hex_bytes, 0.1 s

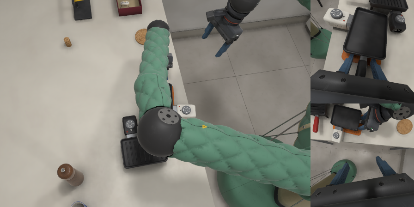R 240 813 593, -27 95 -14, -48 -1 88, 79. L 51 987 523, 3 78 -63, -100 2 -3, 50. Camera 1017, 4 92 40, 100 -4 0

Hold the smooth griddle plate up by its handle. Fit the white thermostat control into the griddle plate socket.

80080080080080080047381880576A8027F48038AC
